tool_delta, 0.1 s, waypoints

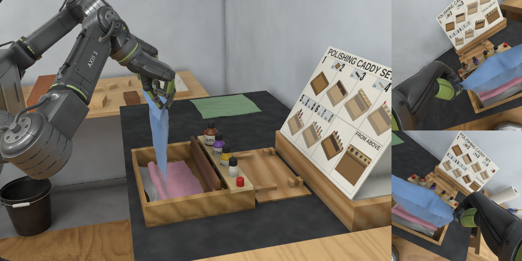R -99 307 899, -1 100 7, 97 -1 24, 0, tips 16 51 121, 15 65 124, 7 45 63, -10 43 56, -22 42 51. L -150 305 1105, 3 100 -6, -96 2 -26, 0, tips 19 -40 123, 21 -54 125, 7 -45 63, -11 -43 56, -22 -42 51. Base. Camera 591, -2 39 92, 100 5 0

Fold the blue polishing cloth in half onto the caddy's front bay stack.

R500489507500499504500t501510495i502485495m500500500r500500500l500500500 L500514507500500503501t499486494i498515492m500500500r500500500l501501501 B500500500
